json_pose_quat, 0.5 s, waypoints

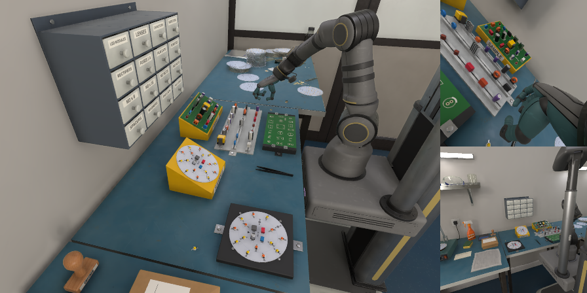R 355 -284 49, 1 1 -100, 100 7 1, 12, tips 14 22 90, 15 57 92, 5 37 62. Base. Camera 325 704 488, 18 -80 -58, -97 -22 1
{"arm": {"position": [0.355, -0.284, 0.049], "rotation": [0.001, 0.683, 0.731, 0.005], "gripper": 0.012, "thumb": [0.014, 0.022, 0.090], "index": [0.015, 0.057, 0.092], "middle": [0.005, 0.037, 0.062]}, "base": [0.000, 0.000, 0.000]}

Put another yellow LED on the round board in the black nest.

{"arm": {"position": [0.344, -0.306, 0.033], "rotation": [0.002, 0.708, 0.706, 0.002], "index": [0.015, 0.056, 0.092]}}
